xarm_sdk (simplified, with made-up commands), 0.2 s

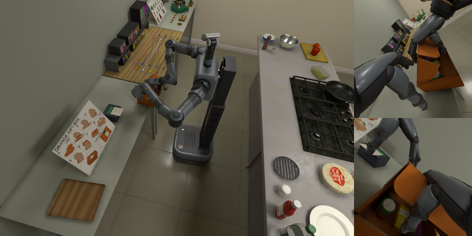R 493 39 987, 39 -4 -92, 92 1 39, 92, tips 11 -19 118, 28 90 125, 6 88 125, -17 91 121. L 533 143 1016, 6 -21 -98, -24 95 -22, 96, tips 17 13 122, 29 -105 124, 6 -107 125, -18 -107 121. Base. Camera 181 1247 2161, 2 -62 -78, -99 -13 7
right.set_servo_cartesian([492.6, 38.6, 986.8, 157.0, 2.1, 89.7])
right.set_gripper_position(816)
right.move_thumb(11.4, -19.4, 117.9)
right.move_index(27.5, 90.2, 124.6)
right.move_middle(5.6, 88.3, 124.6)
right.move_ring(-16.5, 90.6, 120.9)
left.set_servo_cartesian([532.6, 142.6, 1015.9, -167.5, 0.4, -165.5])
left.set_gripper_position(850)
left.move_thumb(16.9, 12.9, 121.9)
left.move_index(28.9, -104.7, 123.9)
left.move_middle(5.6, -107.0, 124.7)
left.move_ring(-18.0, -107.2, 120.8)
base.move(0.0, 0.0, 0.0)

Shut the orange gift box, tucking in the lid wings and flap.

right.set_servo_cartesian([493.2, 38.1, 983.5, 158.7, 2.3, 89.9])
right.set_gripper_position(681)
right.move_thumb(11.0, -18.5, 118.2)
right.move_index(27.1, 84.6, 125.1)
right.move_middle(5.6, 83.7, 124.9)
right.move_ring(-16.6, 90.4, 120.9)
left.set_servo_cartesian([526.5, 144.3, 1006.8, -167.5, 0.2, -165.6])
left.move_thumb(17.1, 13.3, 121.6)
left.move_index(29.0, -106.3, 123.7)
left.move_middle(5.6, -106.7, 124.5)
left.move_ring(-17.5, -106.6, 120.7)
